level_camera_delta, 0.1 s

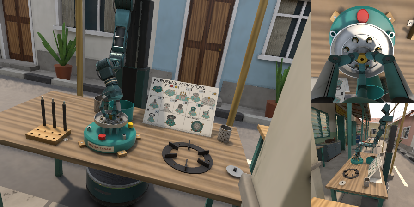R -164 457 941, 0 100 -1, -75 0 67, 20, tips 0 -19 152, 16 9 152, -15 9 152. Base. Camera 595, 4 36 93, 99 -12 0

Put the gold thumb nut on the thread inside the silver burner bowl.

R500500499501549500485t500511494i489491493m511491493 B500500500
